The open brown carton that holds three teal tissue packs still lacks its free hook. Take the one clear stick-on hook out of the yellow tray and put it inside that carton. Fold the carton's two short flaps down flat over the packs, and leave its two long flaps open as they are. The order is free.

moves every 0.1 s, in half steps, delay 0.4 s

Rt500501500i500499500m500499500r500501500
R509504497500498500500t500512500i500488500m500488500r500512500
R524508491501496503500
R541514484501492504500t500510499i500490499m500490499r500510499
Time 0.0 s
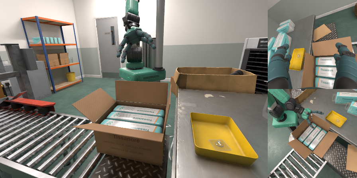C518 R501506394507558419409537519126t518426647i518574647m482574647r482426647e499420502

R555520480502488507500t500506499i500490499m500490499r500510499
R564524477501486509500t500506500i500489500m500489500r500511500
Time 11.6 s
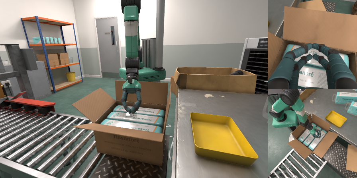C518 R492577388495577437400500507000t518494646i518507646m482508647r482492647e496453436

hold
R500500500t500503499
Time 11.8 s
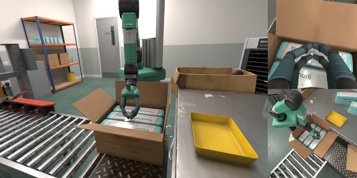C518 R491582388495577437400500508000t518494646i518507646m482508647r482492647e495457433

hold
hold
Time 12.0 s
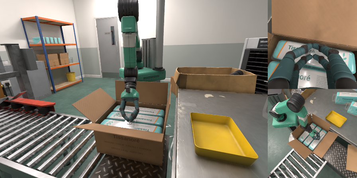C518 R491585389495577437400500508000t518494646i518507646m482508647r482492647e494461430

R500504500
R500508500500498500500
R500512500
R500512500
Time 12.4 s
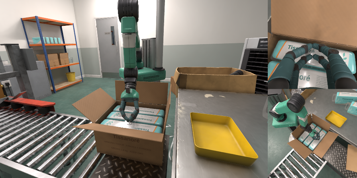C518 R491585389495577437400500508000t518494646i518507646m482508647r482492647e494461430

R500512500
R501510498
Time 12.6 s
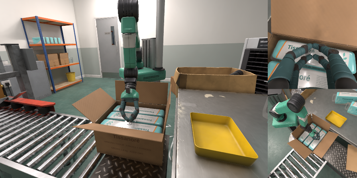C518 R491586389495577437400500508000t518494646i518507646m482508647r482492647e494461430

R500510500
R500512500
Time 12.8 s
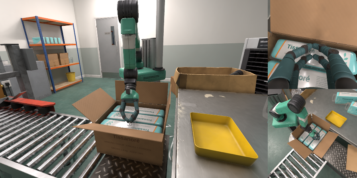C518 R491587389495577437400500507000t518494646i518507646m482508647r482492647e494463429

R500500500
R500498500
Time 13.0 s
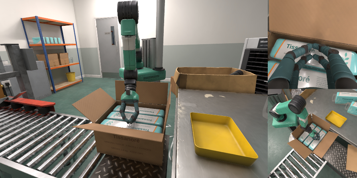C518 R491588389495577437400500507000t518494646i518507646m482508647r482492647e494464428

Rt500502499
hold
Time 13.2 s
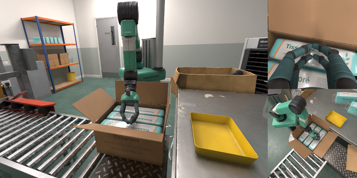C518 R491589389495577436400500507000t518494646i518507646m482508646r482492646e494465428

hold
hold
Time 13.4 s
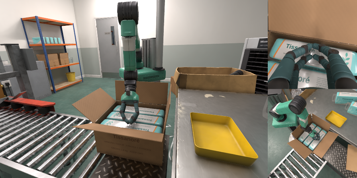C518 R491588389495577437400500507000t518494646i518507646m482508646r482492646e494464428

Rt500502499i500497499m500495498r500504498
R500498500t500492501i500507501m500505500r500494500
Rt500473502i500526502m500524502r500476502
R502492501t500462501i500538501m500531501r500469501
R509466499502500501500t500471500i500532500m500532500r500469500
R518436495503500503500t500484498
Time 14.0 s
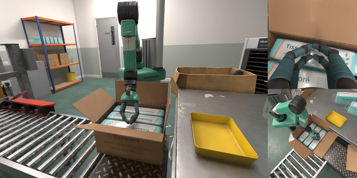C518 R491588389495577437400500507000t518494646i518507646m482508646r482492646e494464428

R532412492503500505500t500495499i500507499
R545402490502500507500m500504499
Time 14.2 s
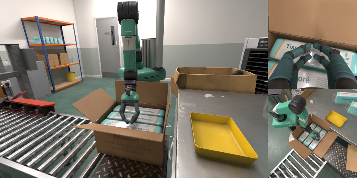C518 R491588389495577437400500507028t518477648i518521648m482520648r482480648e494464428

R552400488502498507500
R552398488502498507500r500499500
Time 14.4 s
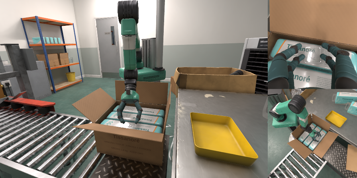C518 R491586389495578437400500507064t518459648i518539648m482536648r482464648e494462430

R551398487502498507500
R551402487500500506500
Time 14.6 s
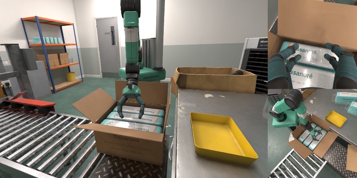C518 R494577388494578438400498507075t518454647i518545647m482545647r482456647e498453436

R551410487498500506500
R550420489498498508500
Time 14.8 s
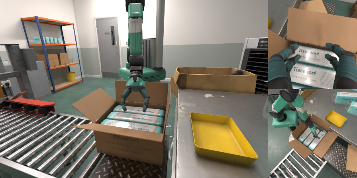C518 R500565386492578438400495506075t518454647i518546647m482546647r482455647e505442449

R554430488498498508500
R564440485499498510500
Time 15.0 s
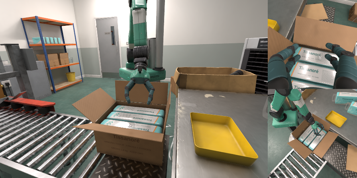C518 R505555385490578439400492506075t518454647i518546647m482546647r482455647e508436457

R575456484500498513500
R581486484502498513500
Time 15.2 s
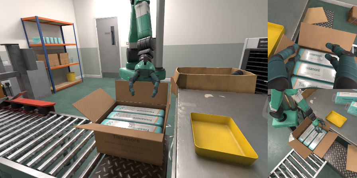C518 R509548384489578438401491506075t518454647i518546647m482546646r482455647e509434460

R575522484504498512500
R560554484505500510500
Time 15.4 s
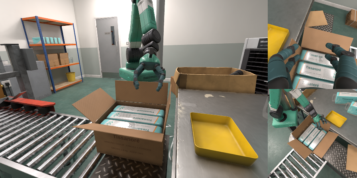C518 R516539382487577437401488505075t518454647i518546647m482546646r482455647e512431467

R542574488506500506500
R523586495507500504500
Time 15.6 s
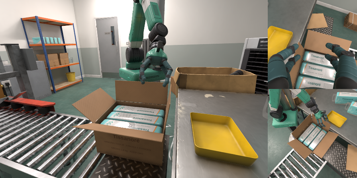C518 R522535381485576437401484505075t518454647i518546647m482546646r482455647e514431468

R505582497508500501500
R486566504
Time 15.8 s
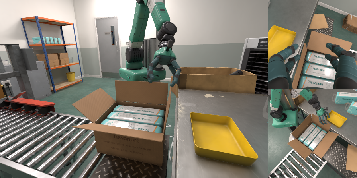C518 R529537379482576438402480504075t518454647i518546647m482546646r482455647e520433465

R465540510504502499500
R439520518
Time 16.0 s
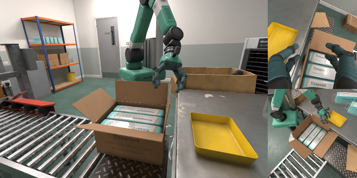C518 R535546378480578440403477503075t518454647i518546647m482546646r482455647e526440457

R424508519504500499500
R415508523
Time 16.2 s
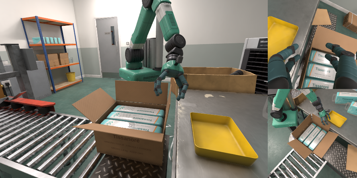C518 R535554378479579443403476503075t518454647i518546647m482546646r482455647e528444453

R415512523
R417526521502502501500
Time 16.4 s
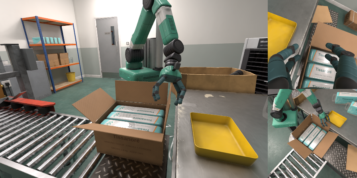C518 R531558379479580444403476503075t518454647i518546647m482546646r482455647e526444451

R424538521
R431552519
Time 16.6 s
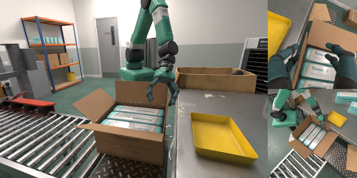C518 R525558381479580444403477503075t518454647i518546647m482546646r482454647e523443451

R444558517
R456562513
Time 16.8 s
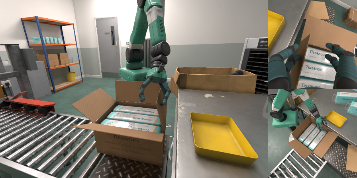C518 R516559383479581445403477503075t518454647i518546647m482546646r482454647e518442451

R468560508
R477554505
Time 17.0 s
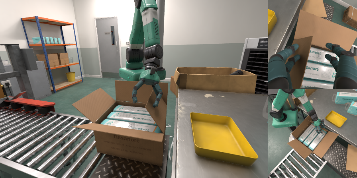C518 R508563385479581446403477503075t518454647i518546647m482546646r482454647e514443449

R484546505
R493532502
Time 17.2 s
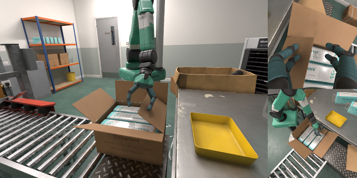C518 R501570388479581446403477503075t518454647i518546647m482546646r482454647e511448442

R497518501
hold
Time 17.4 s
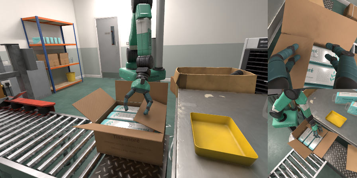C518 R498576388479581446403477503075t518454647i518546647m482546646r482454647e509452438

hold
hold
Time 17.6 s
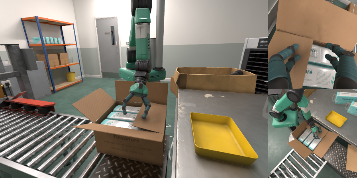C518 R497580389479581446403477503075t518454647i518546647m482546646r482454647e509455435

R484476503499502497500
R466452508498506493500
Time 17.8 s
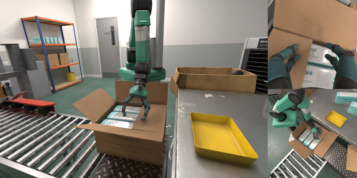C518 R497582389479581446403477503075t518454647i518546647m482546646r482454647e509456434

R436446515497512489500
R414456518497516484500
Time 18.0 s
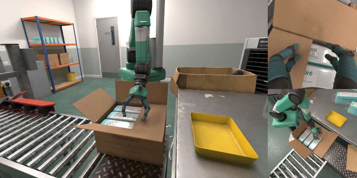C518 R497582389479581446403477503075t518454647i518546647m482546646r482454647e509456434

R396466521497518484500
R389466523495520484500
